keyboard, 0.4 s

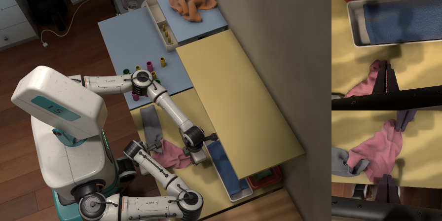R -171 1499 514, 22 97 7, 28 0 -96, 3. L -5 1500 542, -3 100 -1, 42 0 -91, 4. Base. Camera 1515, -8 88 47, 100 9 0

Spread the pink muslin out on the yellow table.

R> d5 r4 s11 q1 L> a1 r8 s1
